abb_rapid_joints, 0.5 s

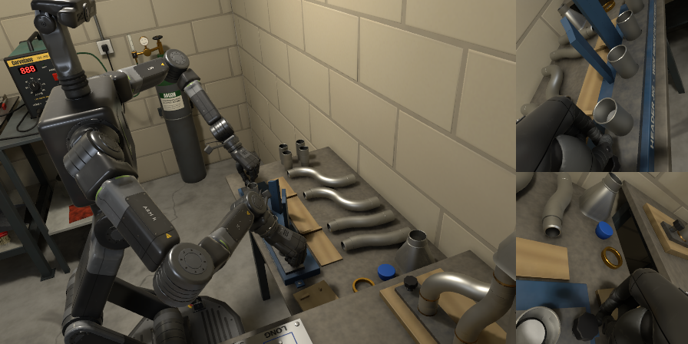R joints 35 55 -66 111 16 -81 94, 418 -307 62, -1 -2 -100, 82 -57 0, 0, tips 9 55 115, 17 51 122, 7 46 62, -10 43 56, -22 42 51. L joints 88 41 -133 103 41 -13 45, 418 133 65, 0 -1 -100, -57 82 -1, 0, tips 26 -55 113, 17 -53 123, 7 -46 60, -10 -44 54, -22 -43 49. Torso joints 368. Base. Camera 183 -1059 876, 19 82 -53, 94 -30 -13
T_ROB_R: MoveAbsJ [34.5,54.9,-65.6,111.5,15.9,-81.3,93.9], vmax, fine, tool0;
T_ROB_R: g_MoveTo 0.0;
T_ROB_R: Set_thumb [8.6,55.0,114.7];
T_ROB_R: Set_index [17.2,51.3,121.8];
T_ROB_R: Set_middle [6.8,45.7,62.3];
T_ROB_R: Set_ring [-10.5,43.0,55.9];
T_ROB_R: Set_little [-22.1,41.6,50.8];
T_ROB_L: MoveAbsJ [88.5,41.4,-133.1,103.0,40.7,-12.9,44.7], vmax, fine, tool0;
T_ROB_L: g_MoveTo 0.0;
T_ROB_L: Set_thumb [25.9,-55.1,113.0];
T_ROB_L: Set_index [16.7,-53.0,123.4];
T_ROB_L: Set_middle [7.0,-46.2,60.3];
T_ROB_L: Set_ring [-10.0,-43.9,54.1];
T_ROB_L: Set_little [-22.4,-43.2,48.9];
Set_torso [367.7];
Set_base [0.0,0.0,0.0];

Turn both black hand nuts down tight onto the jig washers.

T_ROB_R: MoveAbsJ [34.6,54.8,-65.6,111.5,16.1,-81.3,93.7], vmax, fine, tool0;
T_ROB_R: Set_thumb [13.6,40.0,122.7];
T_ROB_R: Set_index [16.8,64.1,126.7];
T_ROB_R: Set_middle [5.8,43.7,74.3];
T_ROB_R: Set_ring [-9.5,40.0,65.9];
T_ROB_R: Set_little [-21.1,38.6,59.8];
T_ROB_L: MoveAbsJ [88.8,41.2,-133.4,102.9,41.1,-12.6,44.6], vmax, fine, tool0;
T_ROB_L: Set_thumb [17.8,-43.3,118.4];
T_ROB_L: Set_index [17.0,-42.2,121.0];
T_ROB_L: Set_middle [6.3,-44.5,63.9];
T_ROB_L: Set_ring [-9.8,-42.8,57.1];
T_ROB_L: Set_little [-21.7,-40.9,52.5];
Set_base [-0.4,0.0,0.0];
